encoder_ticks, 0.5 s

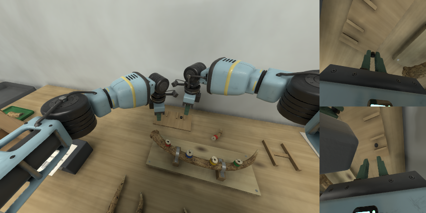R joints 119 20 -107 67 -78 79 -25, 603 -143 953, -1 0 -100, 94 -34 -1, 24. L joints 106 1 -91 53 86 -85 -32, 594 5 913, 0 0 -100, -100 -10 0, 13. Torso joints 447. Base. Head 0 42. Camera 174 0 1368, 74 0 -67, 0 -100 0
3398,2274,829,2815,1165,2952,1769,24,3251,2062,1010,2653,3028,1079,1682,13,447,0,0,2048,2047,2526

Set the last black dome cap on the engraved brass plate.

3362,2212,835,2696,1160,2948,1660,24,3265,2097,1020,2711,3033,1061,1705,0,447,0,0,2048,2048,2526
